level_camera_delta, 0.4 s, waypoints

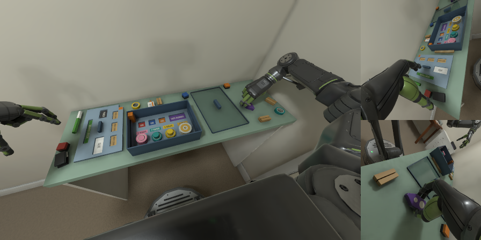R 354 444 466, -10 98 18, -86 1 -51, 33, tips 15 22 124, 24 70 125, 7 70 125, -10 40 64, -21 39 58. L -423 298 181, 0 100 0, -48 0 -88, 96, tips 15 12 123, 24 -105 124, 6 -106 125, -10 -40 66, -21 -39 60. Base. Head -15 52. Camera 1265, 0 79 62, 100 0 0

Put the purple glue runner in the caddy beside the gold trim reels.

R499468501500500500485t502519495i499490498m499490497r500500495l501501497 L500500500500500500500t500500500i500500500m500500500r500500500l500500500 B500500500
